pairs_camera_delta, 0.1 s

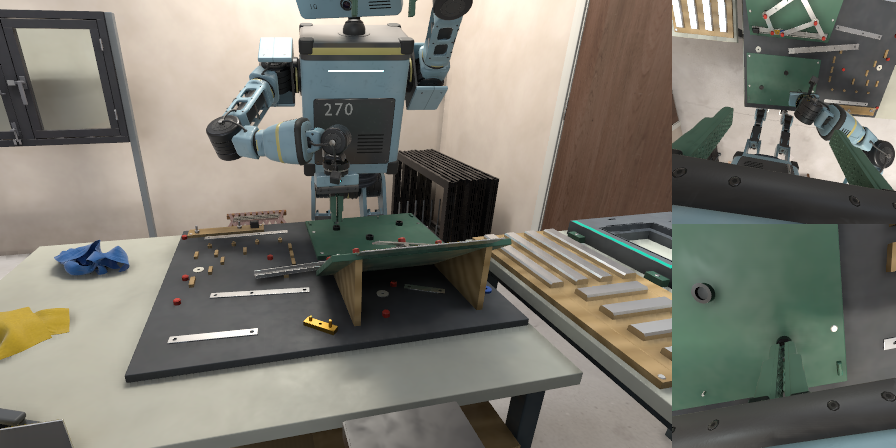R 2 -20 1056, 1 93 37, -98 8 -19, 4. L 100 -450 812, 0 93 38, -100 3 -6, 110. Base. Camera 445, 0 -93 -38

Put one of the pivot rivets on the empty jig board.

R: position x=+0 y=+6 z=+3 rotation rx=+0.0 ry=-3.2 rz=-1.3 grip=-4 | L: position x=+0 y=+0 z=+0
